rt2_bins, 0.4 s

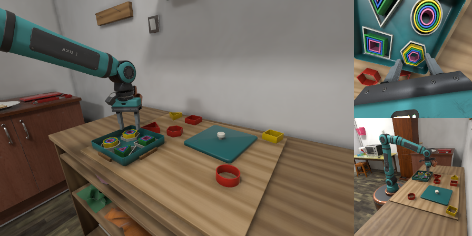R 628 85 67, 0 0 -100, -59 81 0, 60. Base. Camera 304 -543 340, 65 68 -34, 71 -70 -5

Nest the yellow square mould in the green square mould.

0 162 86 131 129 127 150 99 128 128 128
